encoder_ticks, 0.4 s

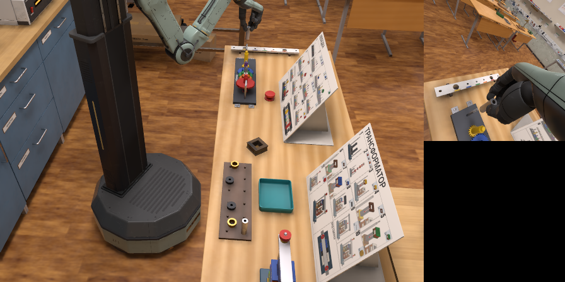R joints -65 18 120 -3 -101 3, 303 494 196, 0 -1 -100, 50 87 -1, 6, tips 19 42 148, 31 68 150, 8 67 149, -14 51 67. Torso joints 681. Base. Camera 983 -1142 1053, -35 66 -66, 88 48 2
1312,2254,3408,2014,894,2083,6,19,42,148,31,68,150,8,67,149,-14,51,67,681,0,0,2048

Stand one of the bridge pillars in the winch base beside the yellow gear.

1307,2228,3384,2013,950,2091,0,21,55,144,29,61,147,7,60,146,-14,51,67,681,0,0,2048
